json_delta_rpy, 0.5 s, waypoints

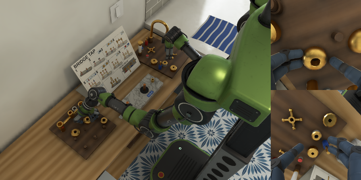R 493 -309 117, 0 0 -100, -69 72 0, 52, tips 0 -35 145, 12 34 147, -12 34 147. L 603 319 15, 4 9 -100, 41 91 9, 51, tips 0 35 131, 12 -32 131, -12 -32 131. Base. Camera -10 644 1262, 35 -44 -83, -78 -62 0

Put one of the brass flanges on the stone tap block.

{"right": {"position": {"x": 0.8, "y": 0.2, "z": -0.1}, "thumb": {"thumb_x": 0.0, "thumb_y": -0.3, "thumb_z": 0.0}, "index": {"index_x": 0.0, "index_y": 0.3, "index_z": 0.4}, "middle": {"middle_x": 0.0, "middle_y": 0.3, "middle_z": 0.4}}, "left": {"position": {"x": -1.3, "y": 0.8, "z": -6.3}, "rotation": {"roll": 0.6, "pitch": 0.0, "yaw": 0.0}, "grip": 0.20, "thumb": {"thumb_x": 0.0, "thumb_y": -17.7, "thumb_z": -7.6}, "index": {"index_x": 0.0, "index_y": 12.3, "index_z": -3.5}, "middle": {"middle_x": 0.0, "middle_y": 11.6, "middle_z": -3.6}}}
